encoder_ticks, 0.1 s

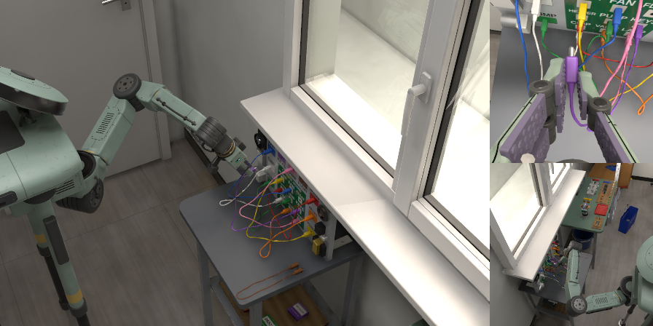R joints -40 109 74 118 -85 -91 -83, 710 -150 987, 49 3 -87, 6 -100 0, 11. Torso joints 612. Base. Camera -63 -1390 2361, 39 63 -68, 84 -54 -1
1591,3293,2889,3390,1079,1007,1099,11,612,0,0,2048

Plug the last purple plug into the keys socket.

1580,3265,2895,3336,1111,1060,1236,0,613,0,0,2048
